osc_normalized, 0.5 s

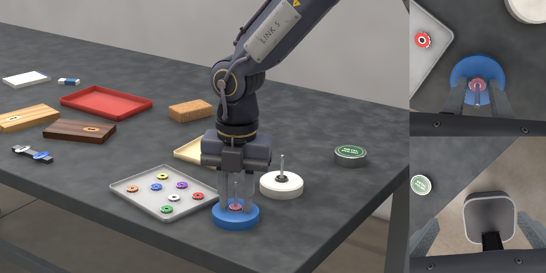R 440 71 243, 0 0 -100, 0 -100 0, 110. L 317 534 33, 0 0 -100, -50 -87 0, 31. Camera -645 860 591, 88 -25 -40, -27 -96 -1

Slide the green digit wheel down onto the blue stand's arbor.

[0.000, 0.000, 0.000, 0.000, 0.000, 0.000, -1.00, 0.000, 0.001, 0.236, 0.000, 0.000, 0.000, 0.45]
